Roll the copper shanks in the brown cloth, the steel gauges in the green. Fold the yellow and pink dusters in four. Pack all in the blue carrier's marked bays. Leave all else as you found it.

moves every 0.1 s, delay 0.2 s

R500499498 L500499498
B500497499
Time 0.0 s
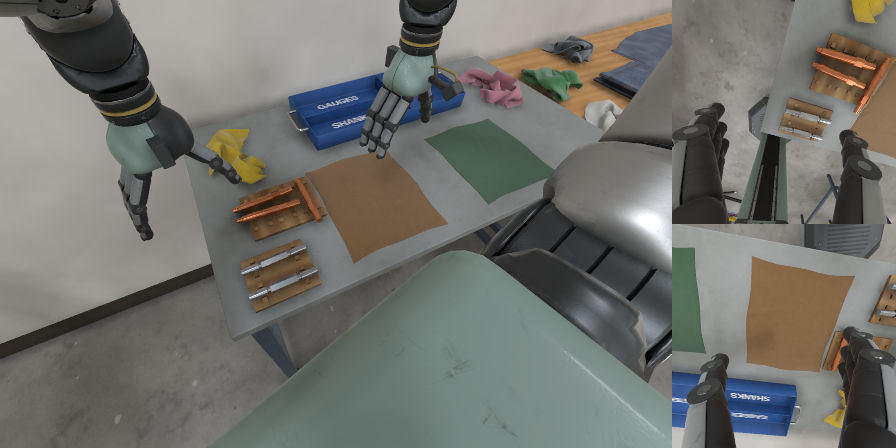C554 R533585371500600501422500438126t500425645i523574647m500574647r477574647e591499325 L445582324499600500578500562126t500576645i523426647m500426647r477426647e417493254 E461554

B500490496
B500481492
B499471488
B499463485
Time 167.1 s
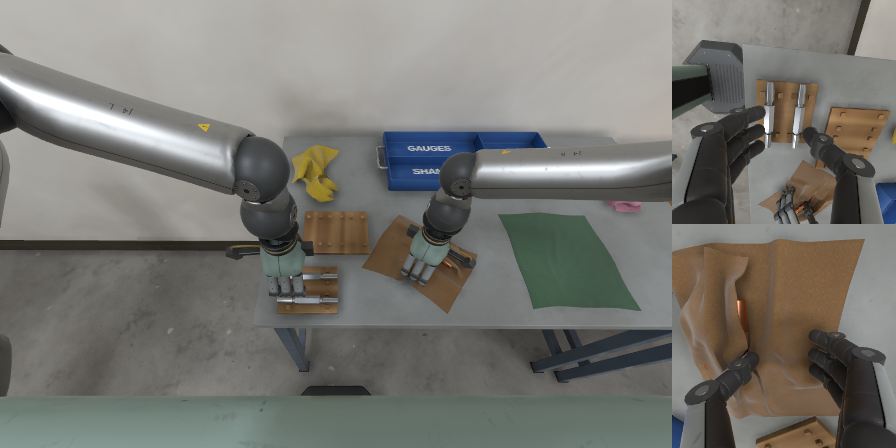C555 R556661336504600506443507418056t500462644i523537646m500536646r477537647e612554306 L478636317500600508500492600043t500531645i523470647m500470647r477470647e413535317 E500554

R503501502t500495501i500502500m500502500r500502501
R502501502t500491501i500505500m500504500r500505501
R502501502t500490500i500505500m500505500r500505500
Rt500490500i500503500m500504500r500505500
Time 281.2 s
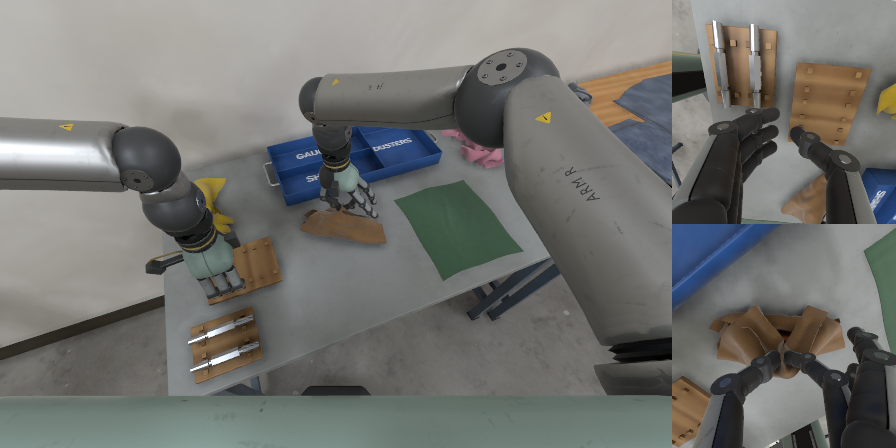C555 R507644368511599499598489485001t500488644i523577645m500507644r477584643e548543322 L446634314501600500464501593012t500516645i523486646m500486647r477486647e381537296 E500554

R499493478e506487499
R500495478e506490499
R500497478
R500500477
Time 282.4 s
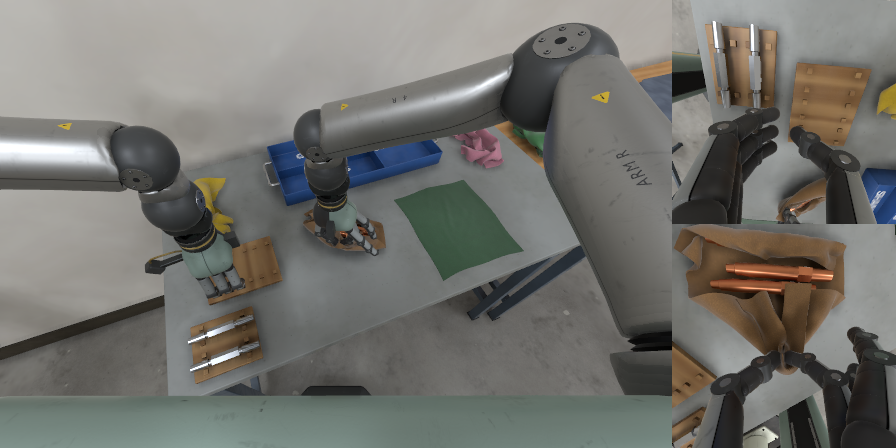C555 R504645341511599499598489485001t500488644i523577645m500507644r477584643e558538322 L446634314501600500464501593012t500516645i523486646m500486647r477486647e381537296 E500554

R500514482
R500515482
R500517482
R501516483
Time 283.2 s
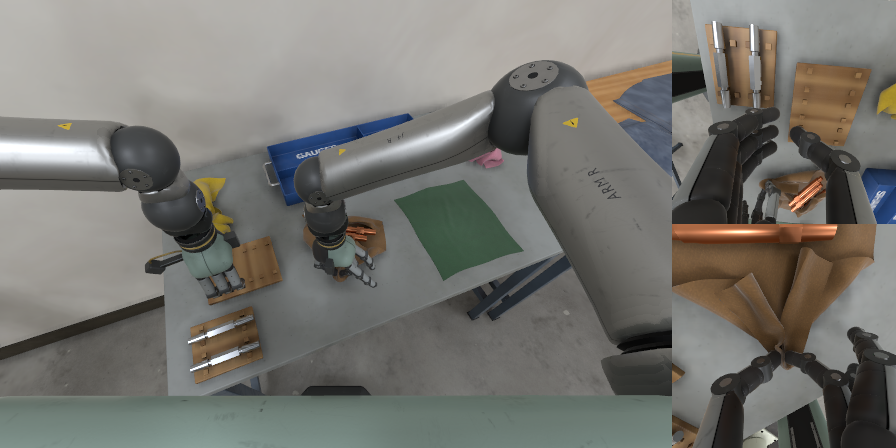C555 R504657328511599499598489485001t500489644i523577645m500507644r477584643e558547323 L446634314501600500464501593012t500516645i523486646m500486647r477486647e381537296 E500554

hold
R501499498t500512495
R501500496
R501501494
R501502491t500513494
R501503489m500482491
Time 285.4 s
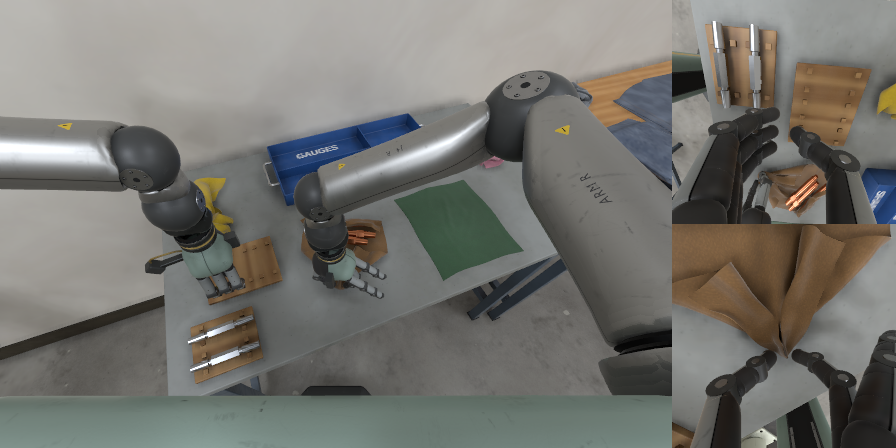C555 R504660322511599499598489485017t500482645i523602630m500517646r477599632e558550323 L446634314501600500464501593012t500516645i523486646m500486647r477486647e381537296 E500554

hold
Rt500498500
Rt500497500m500503500
hold
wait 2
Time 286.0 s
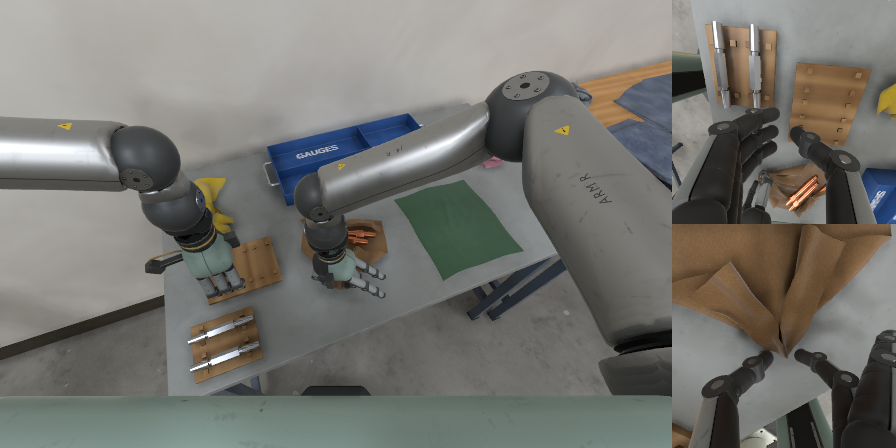C555 R504661322511599499598489485026t500477645i523601631m500521646r477602629e558550323 L446634314501600500464501593012t500516645i523486646m500486647r477486647e381537296 E500554

R501498498t500498500m500502500
R501496499
R502491499t500498500m500502500
R502487499
R503486500t500498500m500502500
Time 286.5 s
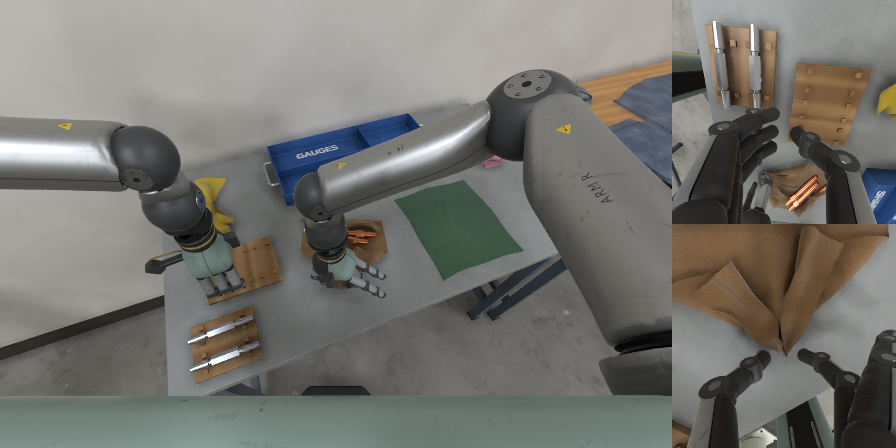C555 R504659322511599499598489485031t500475645i523601631m500524646r477602629e558549323 L446634314501600500464501593012t500516645i523486646m500486647r477486647e381537296 E500554

R504486500
R505487500t500498500
R507489502
R512490504
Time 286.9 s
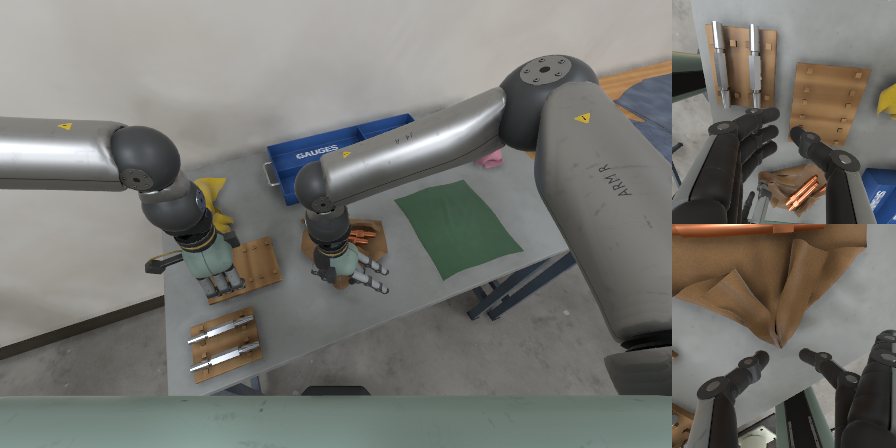C555 R505654322510599499598489485034t500473645i523601631m500525647r477602629e560546323 L446634314501600500464501593012t500516645i523486646m500486647r477486647e381537296 E500554

R518490507
R523490509
R527490510
R528491511
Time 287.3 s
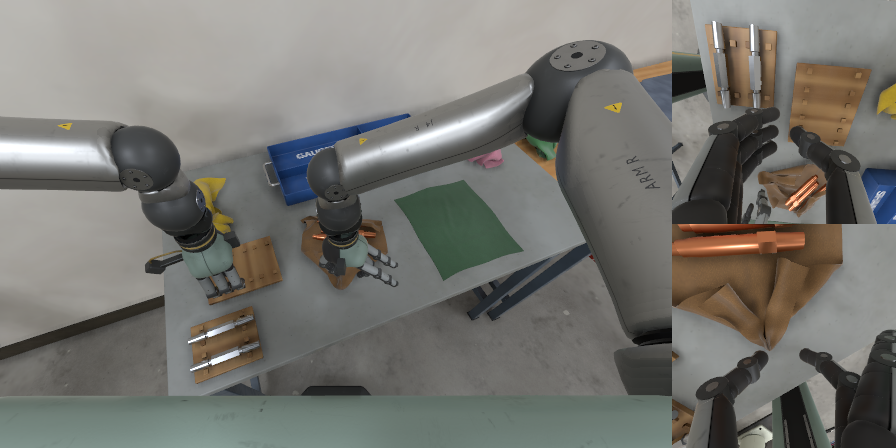C555 R511649325510599499598490485036t500472645i523601631m500526647r477602629e565542323 L446634314501600500464501593012t500516645i523486646m500486647r477486647e381537296 E500554

R527492512
R525493510
R522493508e516493496
R517495506e511494497
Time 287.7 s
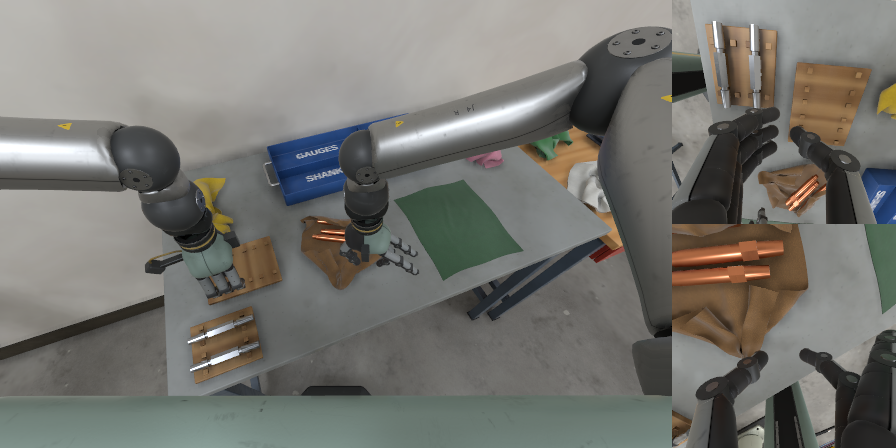C555 R522646330510599499598490485036t500472645i523601631m500526647r477602629e576539321 L446634314501600500464501593012t500516645i523486646m500486647r477486647e381537296 E500554

R511497504e506498498
R505499501e502500499
hold
R501499499
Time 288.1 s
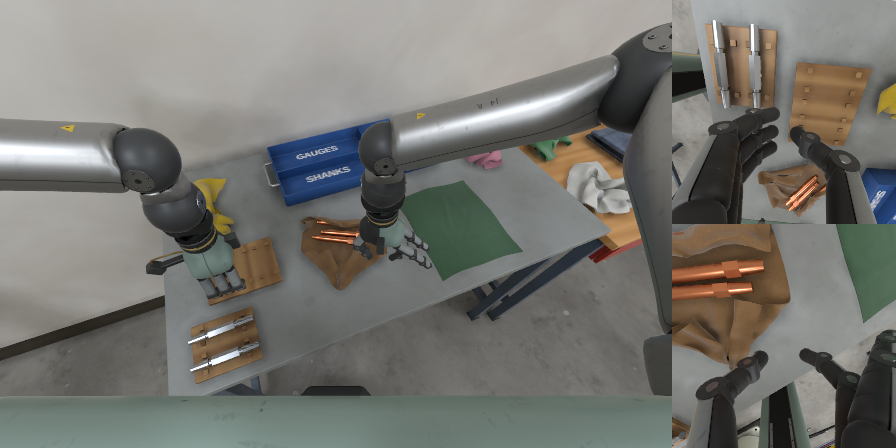C555 R528645333510599499598489485036t500472645i523601631m500526647r477602629e582537320 L446635314501600500464500593012t500516645i523486646m500486647r477486647e381537296 E500554

hold
Rm500501500
Rt500493502i500499501m500507502r500496503
Rt500477505i500491507m500522504r500488510
Rt500462502i500481512m500533502r500478514
Rt500462499i500481512m500540498r500476514
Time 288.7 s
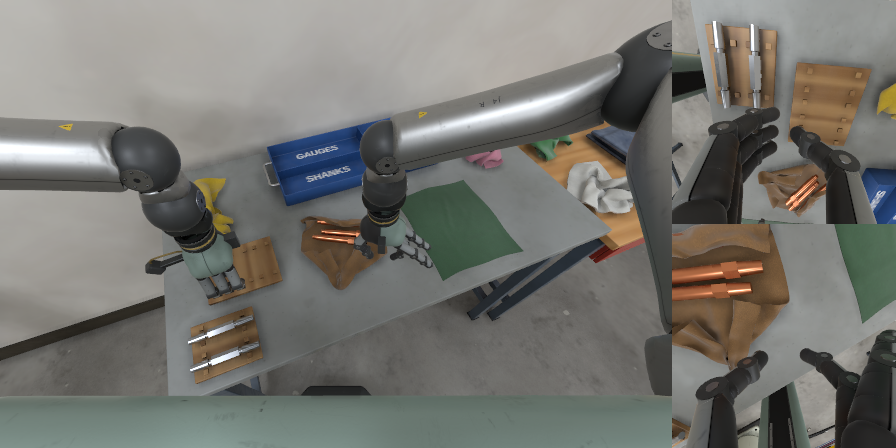C555 R528644333510599499598489485038t500471646i523600631m500527647r477601630e582536319 L446634314501600500464500593012t500516645i523486646m500486647r477486647e381537296 E500554

Rt500469495i500482509r500482509
hold
hold
Rt500496498m500502499
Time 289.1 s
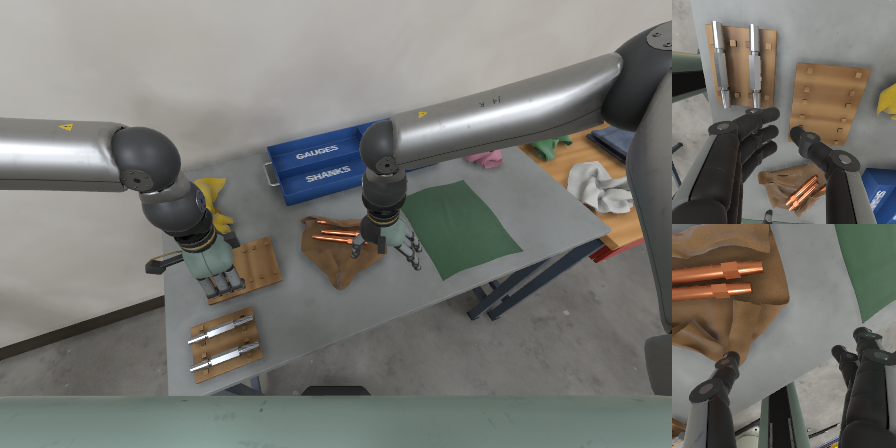C555 R528644333510599499598489485118t500433648i523581644m500569648r477577645e582536319 L446634314501600500464501593012t500516645i523486646m500486647r477486647e381537296 E500554

Rt500500499i500497500m500499499r500498500
R500499499t500502501i500498501m500499500r500498501
R499499500500501501500t500509504i500495502m500496502r500495502
R499499500500502501500t500503500i500497500m500498500r500498500
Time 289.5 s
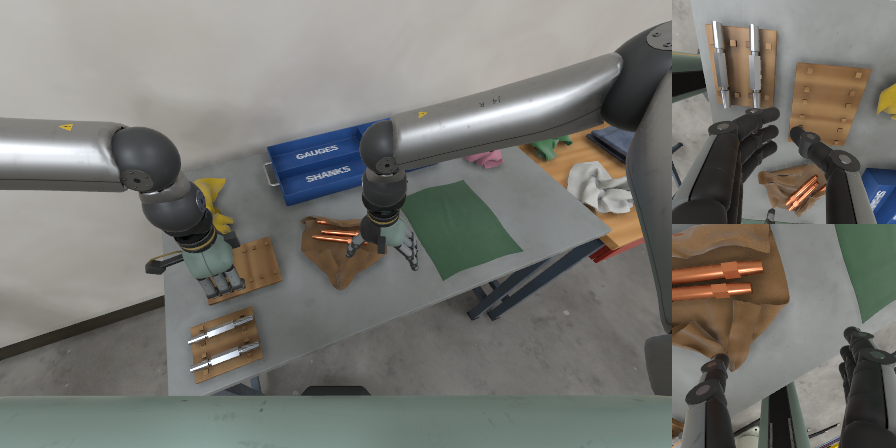C555 R528644333510599499598489485126t500425645i523574647m500573647r477574647e582536319 L446634314501600500464501593012t500516645i523486646m500486647r477486647e381537296 E500554

R499500500501503501500t500502499i500496499m500496499r500497499
R498500501501504501500t500500498i500498499m500498499r500498499
R497500502501504502500t500501498i500497499m500497499r500497499
R497500502501505502500t500503499i500496500m500496500r500496500
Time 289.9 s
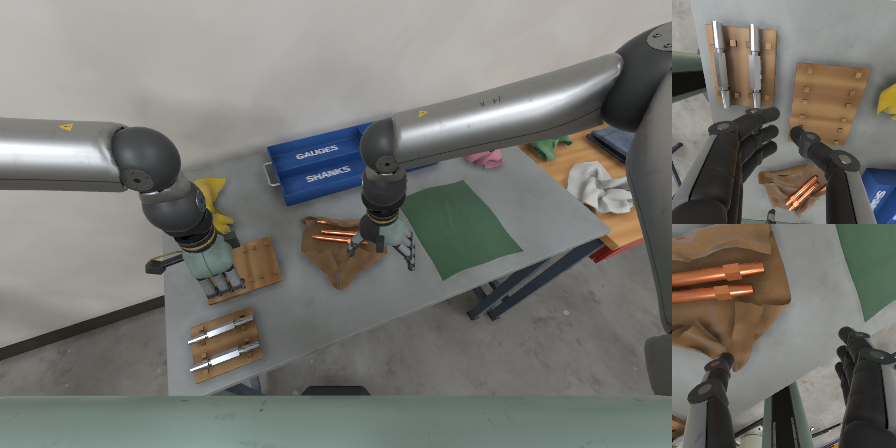C555 R528644334509600499598491482121t500430646i523569647m500569647r477570647e583537319 L446634314501600500464501593012t500516645i523486646m500486647r477486647e381537296 E500554

R497500502501506502500t500503500i500495500m500495500r500496500
R495500502502506503500t500504500i500495500m500495500r500496500
R494500503502506503500i500495500m500496500r500496500
R494500503502507503500t500503500i500495500m500496500r500496500
